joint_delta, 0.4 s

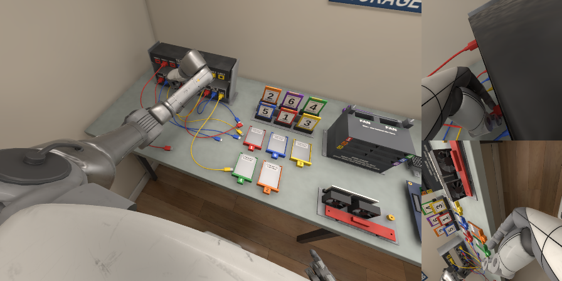R joints -62 17 4 143 96 -39 74, 230 -224 89, 62 71 32, 49 -4 -87, 9, tips 16 33 135, 16 68 135, 7 47 80, -11 44 71. L joints 42 26 -20 62 -3 -98 106, 742 449 54, 17 3 -98, 3 -100 -2, 4, tips 16 -36 134, 17 -66 135, 7 -48 67, -11 -46 60. Torso joints 792. Base. Head 22 55. Camera 120 27 636, 53 22 -82, 38 -93 0

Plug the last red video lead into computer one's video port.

R501500500500499500501499t500500499i500500500m500500500r500500500 L513496496475501513503496t506458478i509542476m500500500r500501500 B500500500
